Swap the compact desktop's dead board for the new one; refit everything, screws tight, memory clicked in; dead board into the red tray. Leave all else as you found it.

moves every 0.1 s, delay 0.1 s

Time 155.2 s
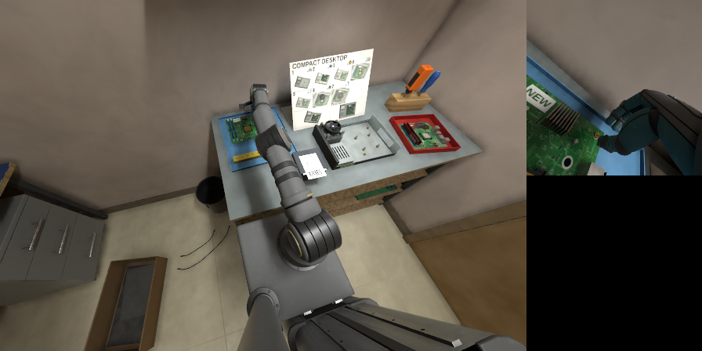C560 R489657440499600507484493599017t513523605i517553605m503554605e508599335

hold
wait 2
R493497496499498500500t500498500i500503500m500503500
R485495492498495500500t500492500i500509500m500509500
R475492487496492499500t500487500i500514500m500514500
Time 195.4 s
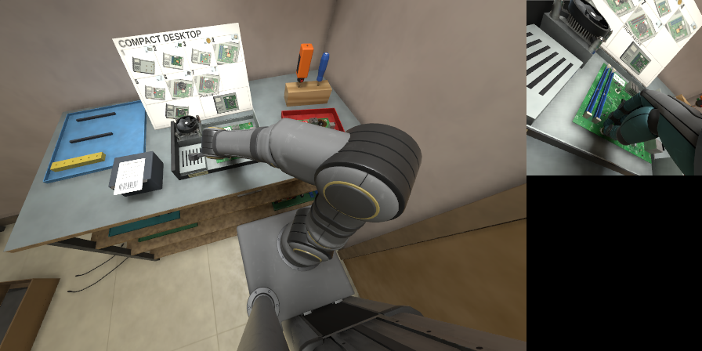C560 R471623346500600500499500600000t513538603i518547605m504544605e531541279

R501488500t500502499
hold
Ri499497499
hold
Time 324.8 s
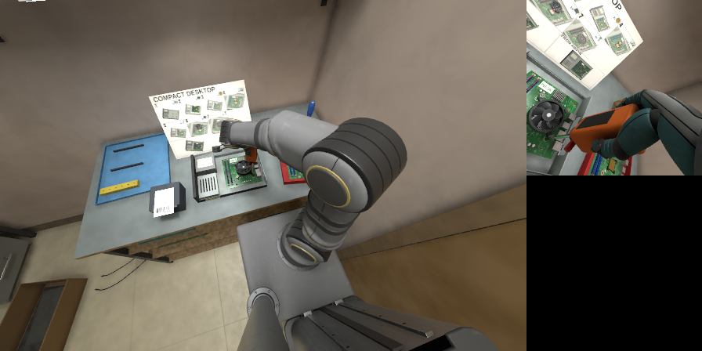C560 R485625356520598499505500600036t517513605i517562605m503562605e523539280

hold
R500501500
hold
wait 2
Rt500524494i500484496m501492498
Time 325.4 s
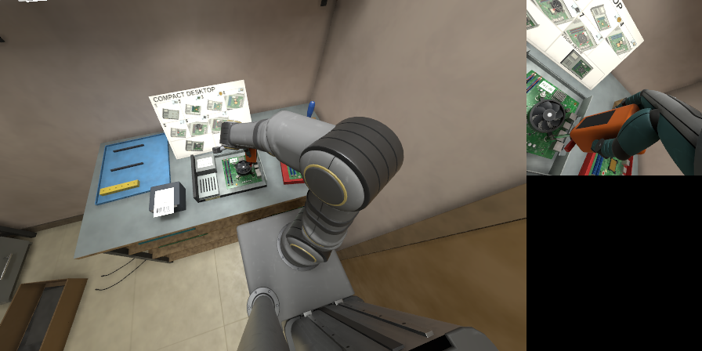C560 R485626356520598500505500600036t517513605i517563605m503562605e523539281

R501502501t500527493i500482495m501491497
R501503501
R501504501
R501504501t500528492
R501505501
hold
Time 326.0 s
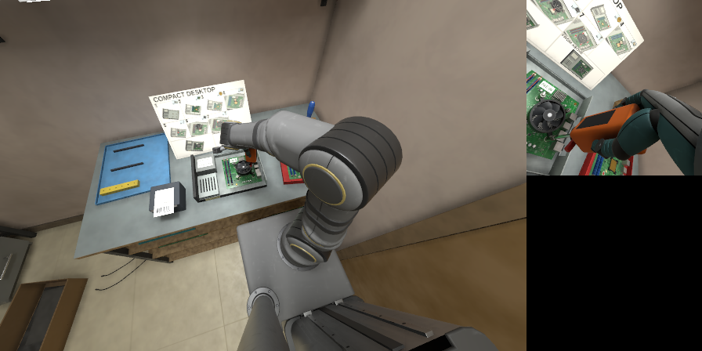C560 R485627356519598500505499600036t517514605i518562605m503562605e522539281

hold
hold
hold
hold
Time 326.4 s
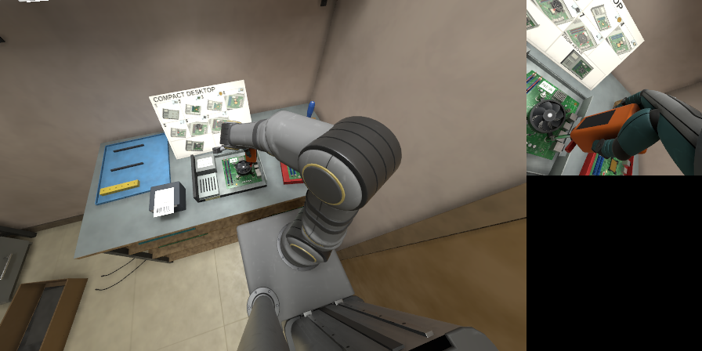C560 R485627356519598500505499600036t516514604i518562605m503562605e522539281

hold
R501505500
hold
hold
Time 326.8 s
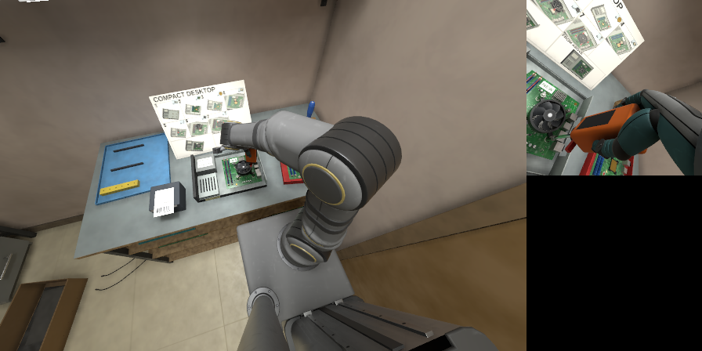C560 R485627356519598500505499600036t516514604i518562605m503562605e522539281

R501504501
hold
R501504501
hold
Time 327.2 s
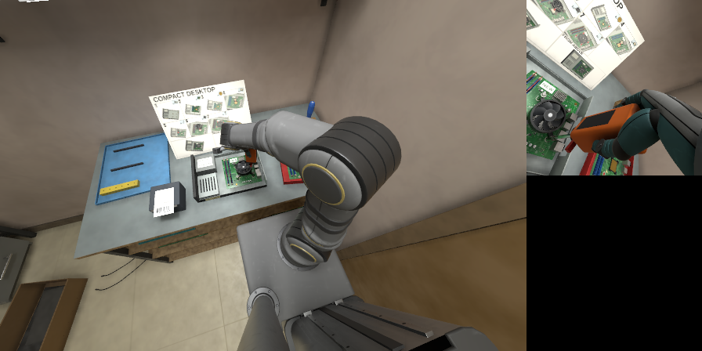C560 R485627356519598500505499600036t516514604i518562605m503562605e522539281

R501505501t502528492
hold
hold
hold
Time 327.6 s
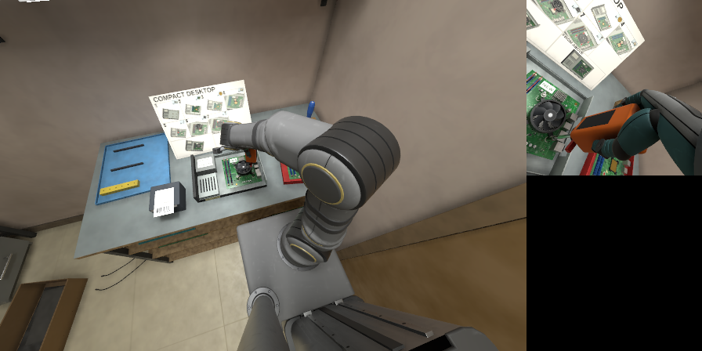C560 R485627356519598500505499600036t516514604i518562605m503562605e522539281

hold
hold
hold
hold
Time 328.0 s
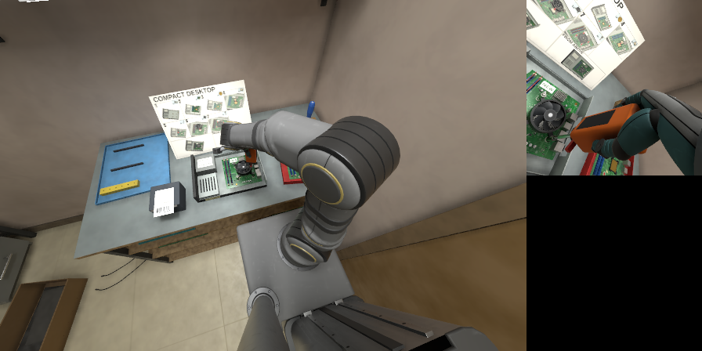C560 R485627356519598500505499600036t516514604i518562605m503562605e522539282

R501505500
hold
hold
R501504501
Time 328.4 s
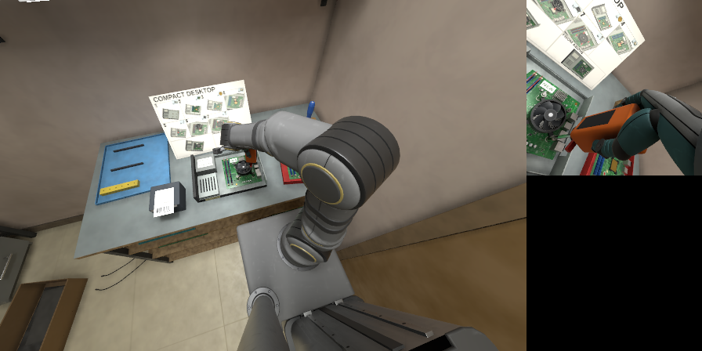C560 R485628356519598500505499600036t517514604i518562605m503562605e522539282

hold
hold
R501505501
Rt505528492
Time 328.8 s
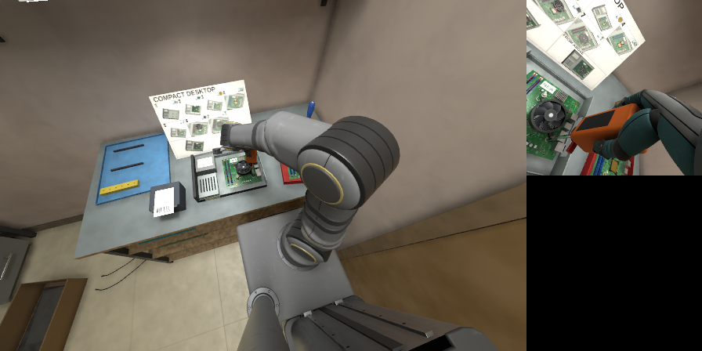C560 R485628356519598500504499600036t514514604i519562605m504563605e522539282

hold
Rt510528492m499488497
hold
Rt513528492
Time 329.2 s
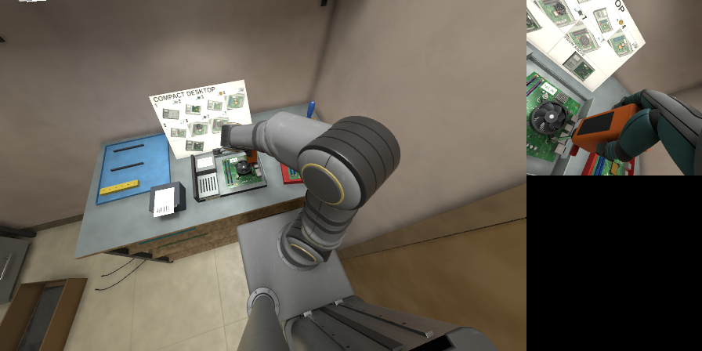C560 R484628356519598501503498600037t510514604i520562605m505565605e522539281

hold
Rt515528491i497483495
hold
Rt516528491
R504501500
R504495500498502500500
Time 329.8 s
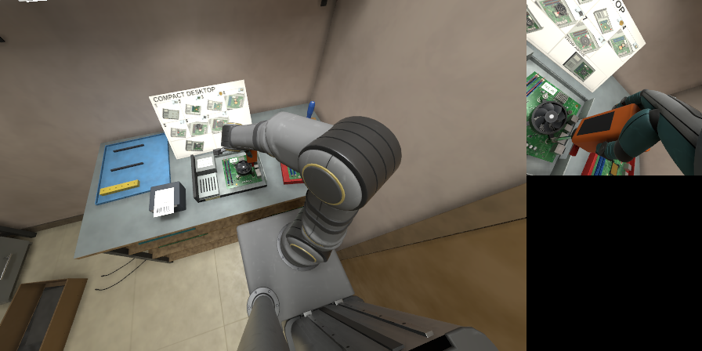C560 R485628356519598501502498600037t510514604i519562605m504565605e522539281

R503491500499497500500
R503491500499490500500
R502490499499485500500
R502490499500482500500
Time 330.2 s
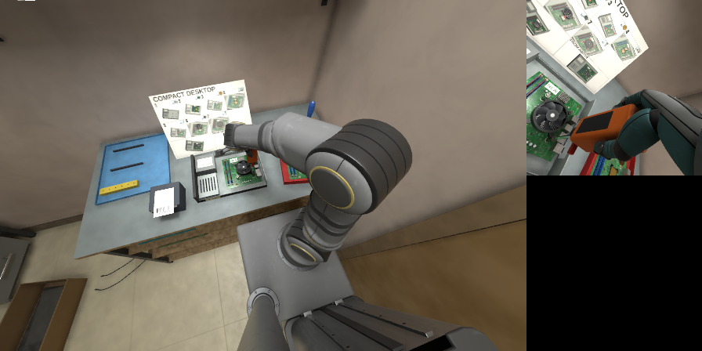C560 R485627356519598502494500600037t514514604i519562605m504564605e525539279

R501490499500483500500t500528493m500489497
R501490500500485501500
R501490501500489501500
R501494500
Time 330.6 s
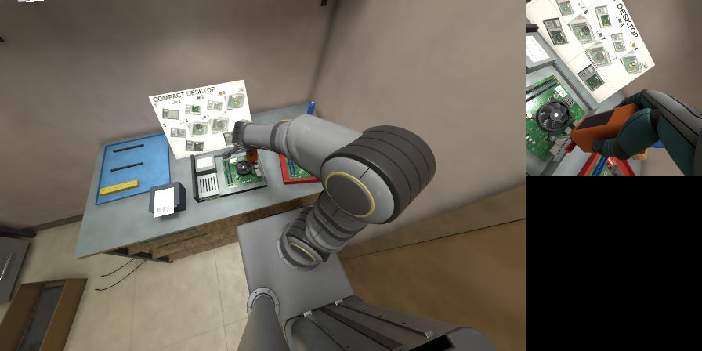C560 R485625356518598505474500597036t516514605i517562605m504562605e529538277

hold
R500499501500500500500
hold
hold
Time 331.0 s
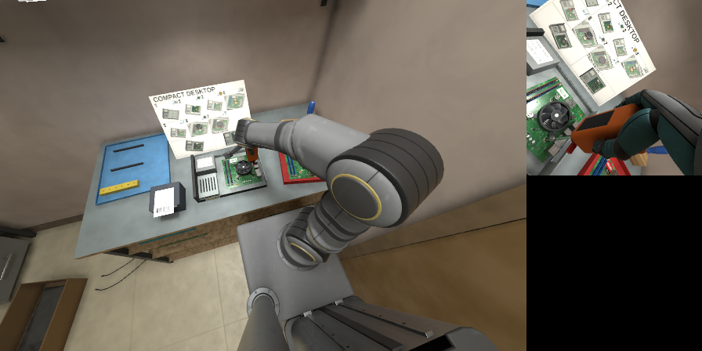C560 R485624356518598506471500596036t515513605i517562605m504563605e530538276

hold
hold
hold
R494495496500503500500t500526493i500483496m500492498
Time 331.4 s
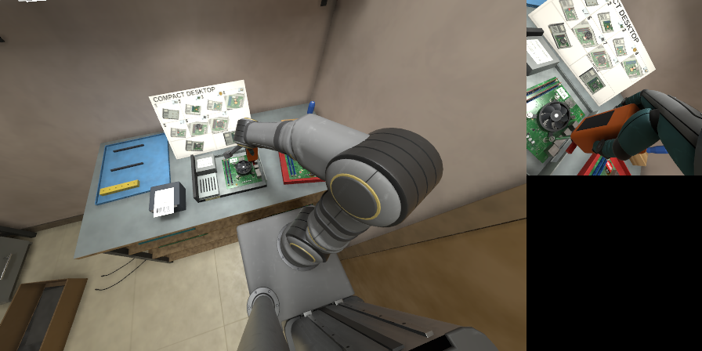C560 R485624356518598506471500596036t515513605i517562605m504563605e530538276

R487492492499507500500t500525494i500484497
R474492485499513501500t500524494i500485497
R464495480499519501500t500523495m500492498
R457498477499522501500t500522495
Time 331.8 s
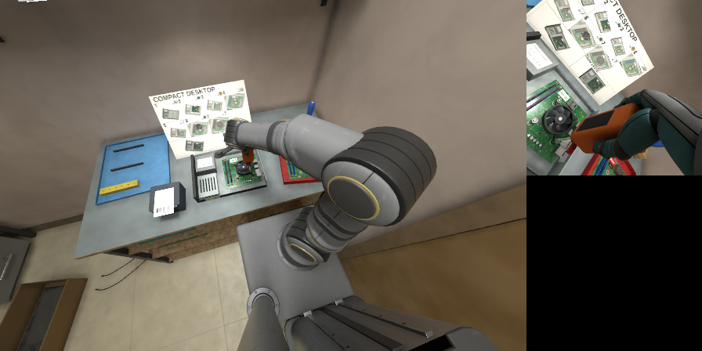C560 R480622353518598503480500598036t515514605i518562605m503563606e529538277

R457503476499523501500i499486497
R468513482499517501500m501493498
R482524490
R493527497500504500500
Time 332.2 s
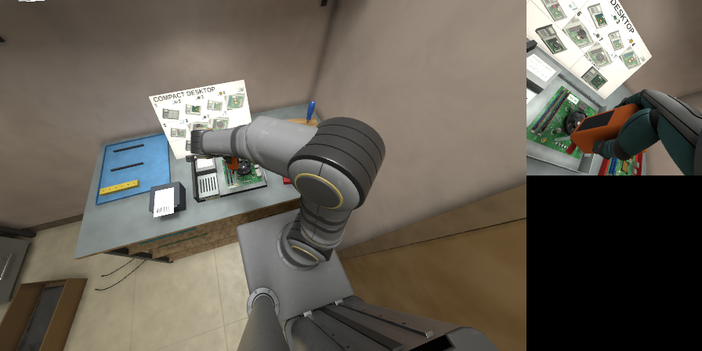C560 R467624345517599498503501600037t514513605i518562605m503563606e519539281

R499523499
R501514500
hold
hold
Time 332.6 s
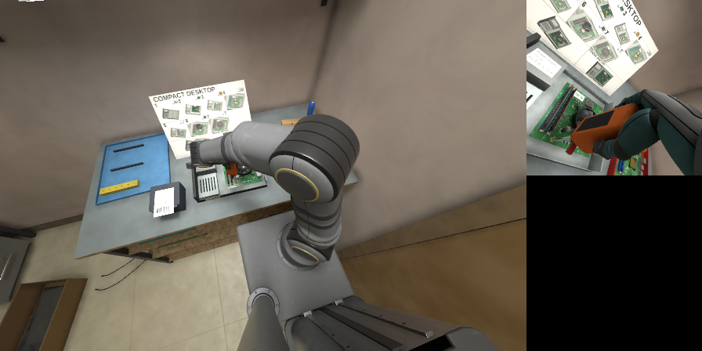C560 R466632344517598498506501600037t514513605i518562606m504563606e514540283

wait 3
R500498501
hold
R500498501
R501498501
R501498501
hold
hold
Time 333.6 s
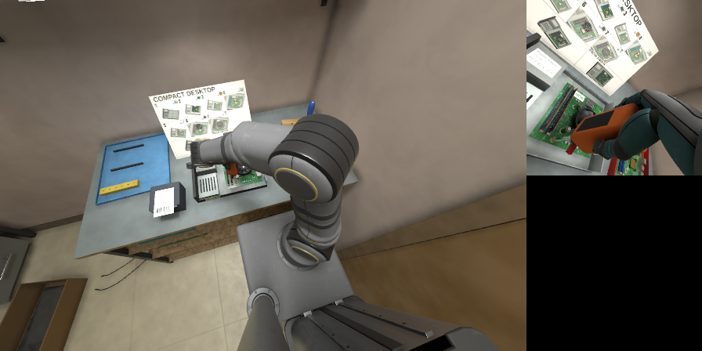C560 R466632345517598498505501600037t514513605i518562606m504563606e513540283

R501501502
R501503502t501521495m500493498
R501505502
R501505501
R501505501
